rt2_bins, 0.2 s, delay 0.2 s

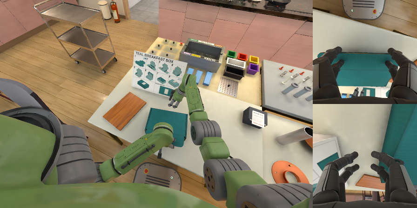R 592 4 867, 0 27 -96, -100 -1 0, 30, tips 18 -23 146, 18 23 146, -18 23 147, -18 -23 147. L 288 24 897, 14 0 -99, -1 100 0, 110, tips 18 63 147, 18 -63 146, -18 -63 146, -18 63 147. Base. Camera 100 15 1610, 52 11 -85, 21 -98 0

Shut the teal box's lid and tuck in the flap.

0 121 129 126 128 128 128 194 128 128 128 128 128 128 128 128 128 128 128 128 122 129 114 128 128 128 33 128 128 128 128 128 128 128 128 128 128 128 128 128 128 128
